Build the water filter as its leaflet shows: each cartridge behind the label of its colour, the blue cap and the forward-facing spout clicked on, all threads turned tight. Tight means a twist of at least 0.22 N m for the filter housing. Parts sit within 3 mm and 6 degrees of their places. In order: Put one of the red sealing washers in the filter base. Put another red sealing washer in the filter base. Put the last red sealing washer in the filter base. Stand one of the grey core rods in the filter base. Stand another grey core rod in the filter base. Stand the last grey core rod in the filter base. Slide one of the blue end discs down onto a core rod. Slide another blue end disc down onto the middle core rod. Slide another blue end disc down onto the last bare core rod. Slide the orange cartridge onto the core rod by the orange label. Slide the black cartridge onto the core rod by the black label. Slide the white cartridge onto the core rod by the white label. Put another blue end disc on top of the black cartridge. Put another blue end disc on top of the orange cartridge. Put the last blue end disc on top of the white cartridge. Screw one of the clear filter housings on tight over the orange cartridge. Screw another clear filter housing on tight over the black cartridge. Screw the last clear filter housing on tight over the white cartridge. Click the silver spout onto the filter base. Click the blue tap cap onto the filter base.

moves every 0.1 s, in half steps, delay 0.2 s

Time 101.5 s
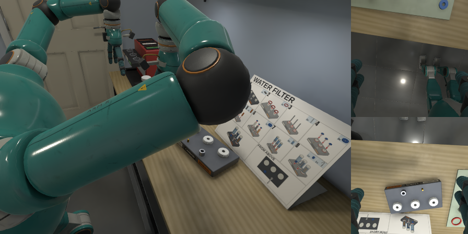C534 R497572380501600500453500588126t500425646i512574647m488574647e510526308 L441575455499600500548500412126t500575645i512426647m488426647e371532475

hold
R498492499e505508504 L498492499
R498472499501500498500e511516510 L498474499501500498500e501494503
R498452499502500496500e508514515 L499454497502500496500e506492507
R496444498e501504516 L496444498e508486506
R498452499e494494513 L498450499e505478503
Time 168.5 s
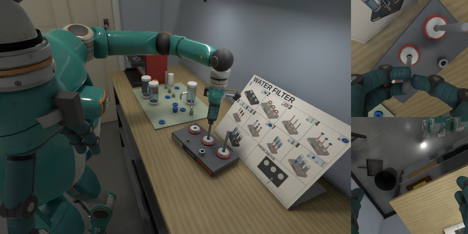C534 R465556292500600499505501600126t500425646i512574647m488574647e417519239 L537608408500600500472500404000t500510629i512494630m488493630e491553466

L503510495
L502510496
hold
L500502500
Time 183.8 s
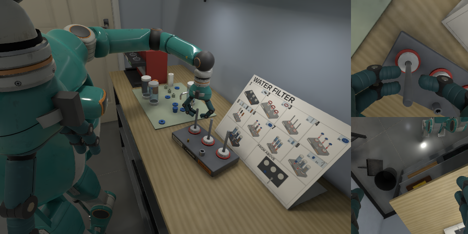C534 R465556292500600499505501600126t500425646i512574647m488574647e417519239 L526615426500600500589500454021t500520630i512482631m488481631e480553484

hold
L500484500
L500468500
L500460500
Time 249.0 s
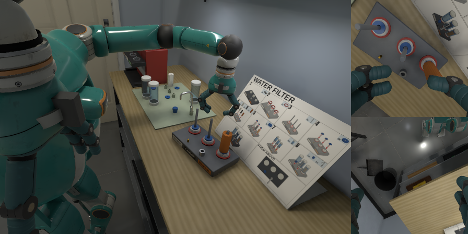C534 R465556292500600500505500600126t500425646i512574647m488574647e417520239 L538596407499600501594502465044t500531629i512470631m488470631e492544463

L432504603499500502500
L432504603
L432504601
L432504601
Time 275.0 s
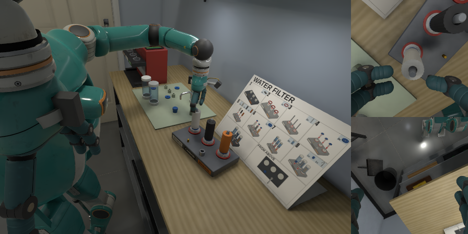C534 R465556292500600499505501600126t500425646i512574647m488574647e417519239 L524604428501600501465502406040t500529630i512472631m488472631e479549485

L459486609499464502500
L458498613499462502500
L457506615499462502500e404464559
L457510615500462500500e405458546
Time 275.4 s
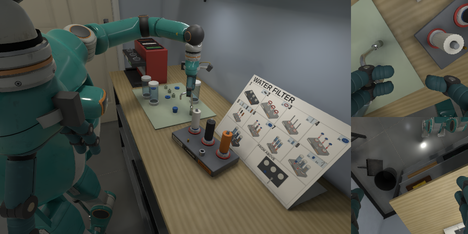C534 R465556292500600499505501600126t500425646i512574647m488574647e417519239 L517598448501600501488501401038t500528630i512473631m488472631e466543497

L458512613500462500500
L460514614500462500500
L459524611500462500500
L459534611500462500500
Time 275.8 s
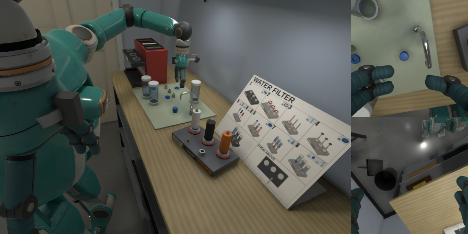C534 R465555292500600499505501600126t500425646i512574647m488574647e417519239 L507600472500600501516500401038t500528630i512473631m488472631e445535508

L462544604500466500500
L465556596500468500500
L469572585500472500500
L474584569500478500500
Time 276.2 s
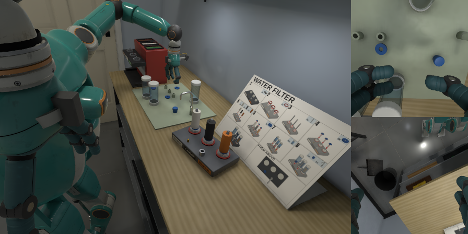C534 R465556292500600499505501600126t500425646i512574647m488574647e417519239 L499608495500600500542500409038t500528630i512473631m488472631e430528510

L481592551500484500500
L489594532500488500500
L493582519
L496560509503498499500
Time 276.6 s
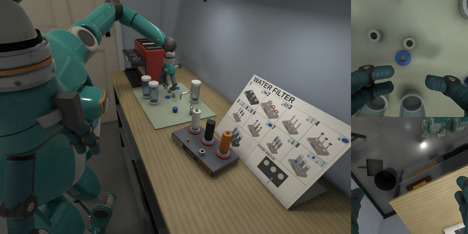C534 R465556292500600499505501600126t500425646i512574647m488574647e417519239 L494626508500600499556500417038t500528630i512473631m488472631e429529511

L499530502
L500510500
L500500500
hold
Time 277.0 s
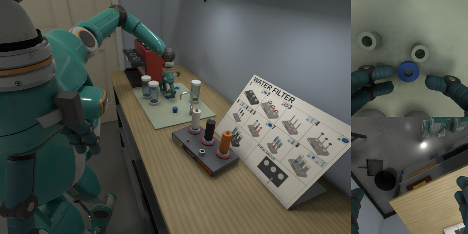C534 R465555292500600499505501600126t500425646i512574647m488574647e417519239 L493637510500600500557500418038t500528630i512473631m488472631e432535512

L500500500
L500504500
L501508503
L501512503
L500512500
L499512497
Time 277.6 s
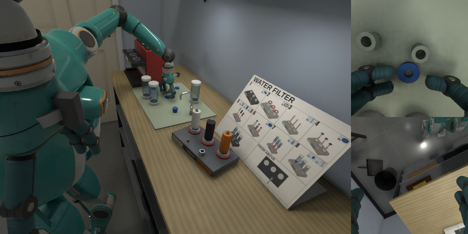C534 R465556292500600499505501600126t500425646i512574647m488574647e417519239 L493638510500600500557500418038t500528630i512473631m488472631e432536512

L500512500
L500512500
L500510500
L500500500
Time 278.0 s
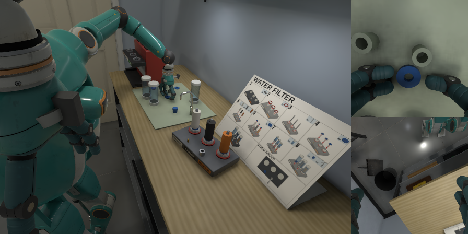C534 R465556292500600499505501600126t500425646i512574647m488574647e417519239 L493640510500600500557500418038t500528630i512473631m488472631e433538512

Lm500501501
hold
hold
hold
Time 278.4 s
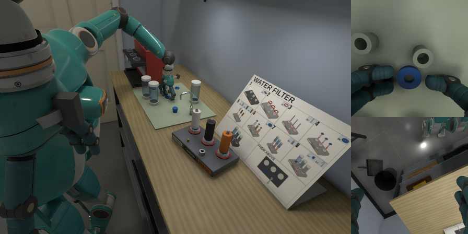C534 R465556292500600499505501600126t500425646i512574647m488574647e417519239 L493641510500600500557500418038t500528629i512473630m488473630e433538512

hold
Lt500495500i500505500m500505500
hold
L501500498i500505500m500505500
Lt500497500i500505500m500505500
Li500505500m500505500
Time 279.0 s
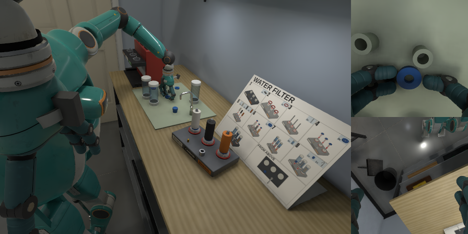C534 R465556292500600499505501600126t500425646i512574647m488574647e417519239 L493641510500600500557500418030t500525630i512477630m488477630e433538512

Lt500498500i500505500m500505500
Lt500502500i500501500m500505500
Li500499500m500505500
Lt500499499i500501500m500500499
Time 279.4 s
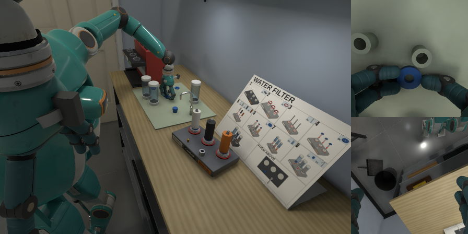C534 R465555292500600499505501600126t500425646i512574647m488574647e417519239 L493640510500600500557500418024t500523630i512481631m488482631e433538512

Lt500495498i500503499m500500499
Lt500494498i500504499m500500499
Lt500498499i500502499
Lt500498499i500503498m500502499
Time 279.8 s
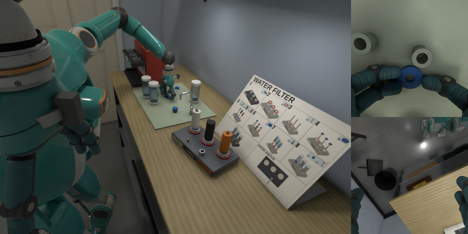C534 R465556292500600499505501600126t500425646i512574647m488574647e417519239 L493640510500600500557500418023t500523629i512482631m488483630e433538512

L500498500
L500496500t500497499
L500494500t500496499i500504499m500503499
L500494500
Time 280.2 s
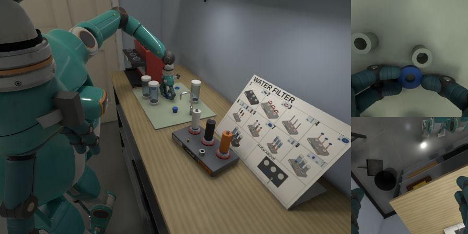C534 R465556292500600499505501600126t500425646i512574647m488574647e417519239 L493640510500600500557500418023t500523629i512482630m488483630e433538512

L500490500t500495498i500505499
L500488500
Lm500503499
hold
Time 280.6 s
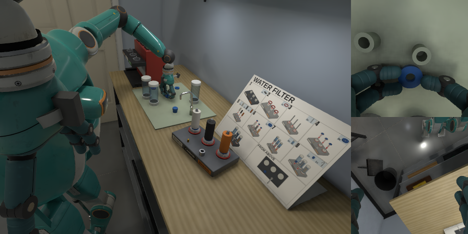C534 R465556292500600499505501600126t500425646i512574647m488574647e417519239 L493638510500600500557500418022t500522630i512482631m488484630e433537512

hold
hold
L500496500
L501474498
L503448493
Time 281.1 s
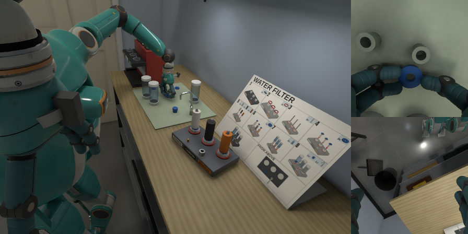C534 R465556292500600499505501600126t500425646i512574647m488574647e417519239 L493638510500600500557500418022t500522630i512482631m488484630e432536512

L507424481
L511410468
L519408451
L524416434497498501500
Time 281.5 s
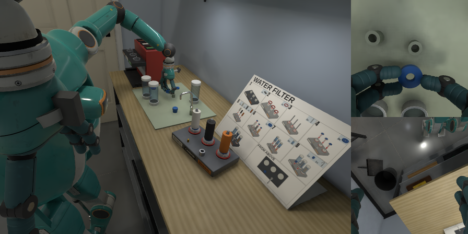C534 R465555292500600499505501600126t500425646i512574647m488574647e417519239 L494628508500600500557500418022t500522630i512482631m488484630e430531511

L530428417t500494498i500506498m500504499
L535438408t500494497
L539450399
L540458393m500504498
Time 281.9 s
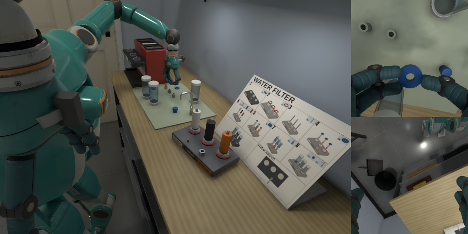C534 R465556292500600499505501600126t500425646i512574647m488574647e417519239 L499610495500600500558500418022t500522630i512482631m488484630e430528511

L541468389
L541474391e584536476
L540478388e592530464
L540482386
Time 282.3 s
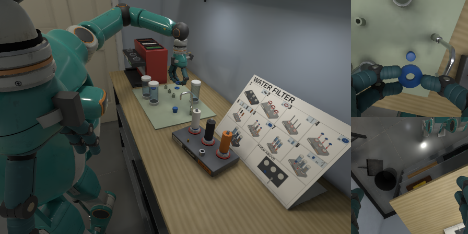C534 R465556292500600499505501600126t500425646i512574647m488574647e417519239 L507600473500600500558500418022t500522630i512482631m488484631e442535509

L543484385
L542488387499498502500
L542486387
L540486386
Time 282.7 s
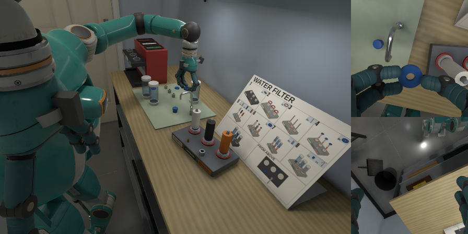C534 R465555292500600499505501600126t500425646i512574647m488574647e417519239 L516596448500600500558500418022t500522630i512482631m488484631e462542500

L540490386
L540498388
L537514398
L531528415
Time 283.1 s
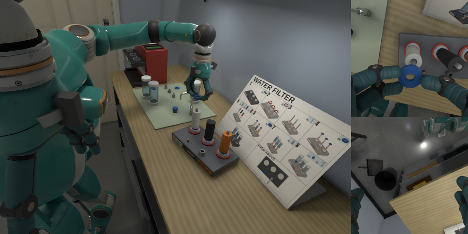C534 R465555292500600499505501600126t500425646i512574647m488574647e417519239 L525594424499600500559500419022t500522630i512482631m488484631e480546483

L520538443
L510540469
L504528491
hold
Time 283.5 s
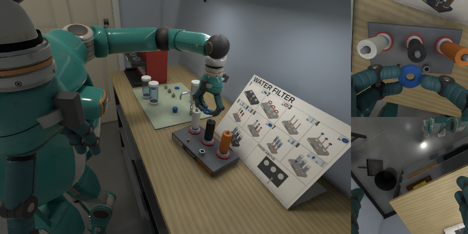C534 R465556292500600499505501600126t500425646i512574647m488574647e417519239 L532599406499600500558501419022t500522630i512482631m488484631e490549467

hold
hold
L502500501
L505500504
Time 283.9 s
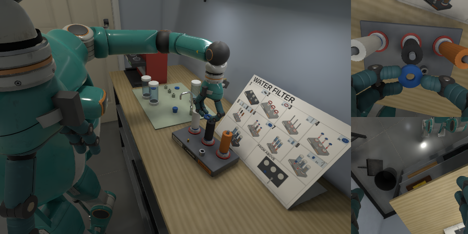C534 R465555292500600499505501600126t500425646i512574647m488574647e417519239 L532602405500600500559500419022t500522630i512482631m488484631e491551466

L508502506
L510502507
L511502505
L509502504
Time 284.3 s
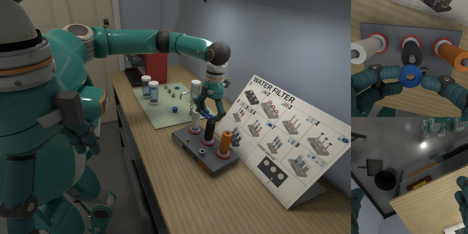C534 R465556292500600499505501600126t500425646i512574647m488574647e417519239 L533602406500600500559500419022t500522630i512482631m488484631e490551466

L509502504
L508502506
L508502506
L508504506
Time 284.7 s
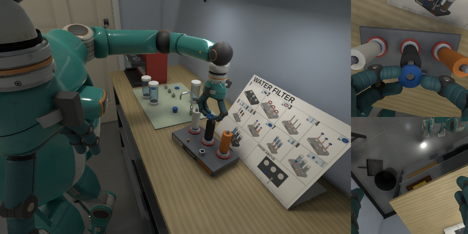C534 R465556292500600499505501600126t500425646i512574647m488574647e417519239 L536603407500600500559500419022t500522630i512482631m488484631e491551466

L507506503
L504508502
L502510501
L500510500
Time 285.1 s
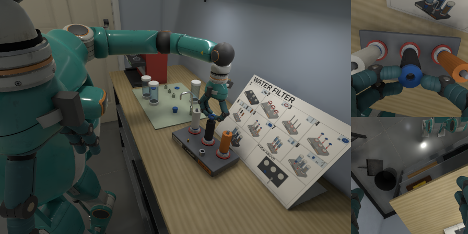C534 R465556292500600499505501600126t500425646i512574647m488574647e417519239 L537604408500600500559500419022t500522630i512482631m488484631e491552466

L500510500
L498510499
L498510499
L500510500
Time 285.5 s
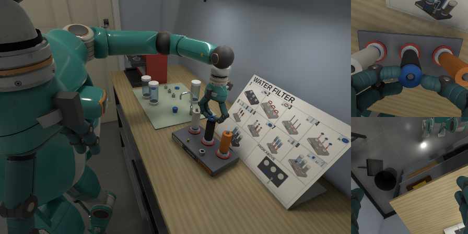C534 R465556292500600499505501600126t500425646i512574647m488574647e417519239 L537606408500600500559500419022t500522630i512482631m488484631e491553466

L500512500
L500512500
L500508500
L500500500
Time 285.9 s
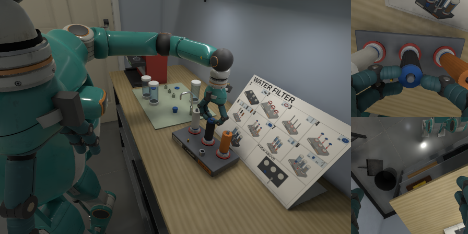C534 R465556292500600499505501600126t500425646i512574647m488574647e417519239 L537608408500600500559500419022t500522630i512482631m488484631e490554466

hold
hold
hold
hold
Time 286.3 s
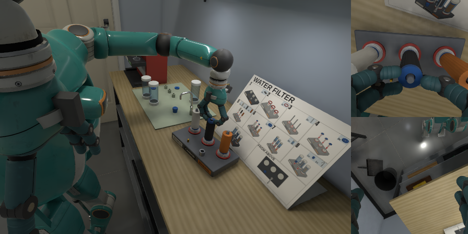C534 R465556292500600499505501600126t500425646i512574647m488574647e417519239 L537608408500600500559500419022t500522629i512482631m488484631e490554466

hold
Lt500496499i500504498m500503499
Lt500499500i500501500m500501500
L500498500t500501500i500499500m500499500
Lt500503500i500497500m500497500
Lt500504500i500496500m500495500
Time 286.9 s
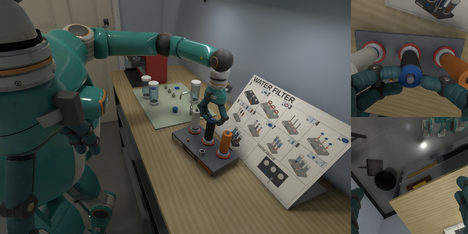C534 R465555292500600499505501600126t500425646i512574647m488574647e417519239 L537608408500600500559500419022t500523630i512482631m488484631e490554466

Lt500505500i500493500m500492500
Lt500502500m500493500
Li500497499
Li500499499
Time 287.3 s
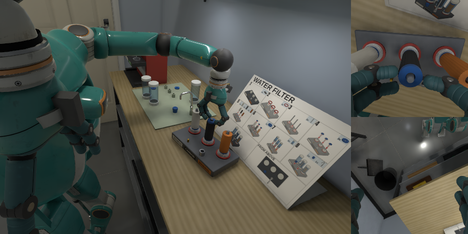C534 R465556292500600499505501600126t500425646i512574647m488574647e417519239 L537608408500600500559500419032t500527630i512477632m488478631e491554466

Lt500499500
L498494504
L497474512
L493456528t500502500i500498500m500498500
L487454556500498500500
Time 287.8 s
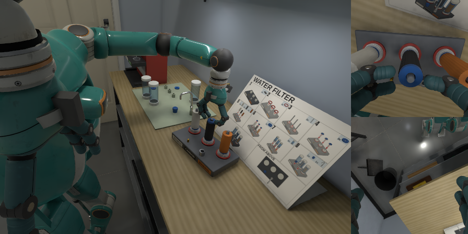C534 R465556292500600499505501600126t500425646i512574647m488574647e417519239 L537608408500600500559500419034t500526630i512475631m488475631e490554466

L480464584
L477480604
L476494612500500500500
L474502616
